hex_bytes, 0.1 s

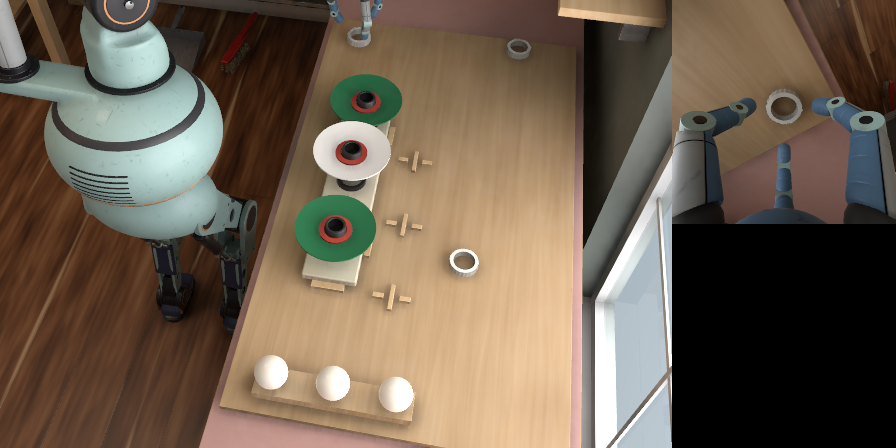R 44 1122 1371, 0 100 0, -23 0 97, 72, tips 0 -44 147, 38 22 146, -38 22 146. Base. Camera 1187, -1 81 59, 100 1 0

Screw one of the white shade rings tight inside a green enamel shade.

8017FC8218008008007E3800800800800800800800800800800800800
